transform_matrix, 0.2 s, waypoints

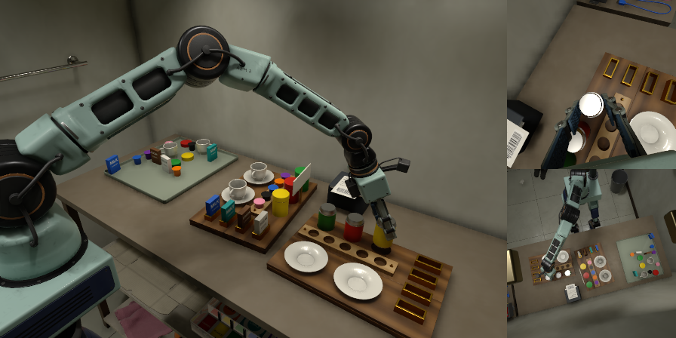R 634 -425 880, 27 -33 -91, -78 -63 0, 47. Base. Camera -110 -559 1424, 71 52 -49, 58 -81 -1
matrix: 0.570 -0.776 0.269 0.634 -0.705 -0.631 -0.325 -0.425 0.422 -0.004 -0.907 0.880; gripper: 0.047
base: 0.000 0.000 0.000

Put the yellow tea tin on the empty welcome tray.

matrix: 0.570 -0.775 0.272 0.634 -0.702 -0.632 -0.328 -0.425 0.426 -0.004 -0.905 0.870; gripper: 0.045
base: 0.000 0.000 -0.001
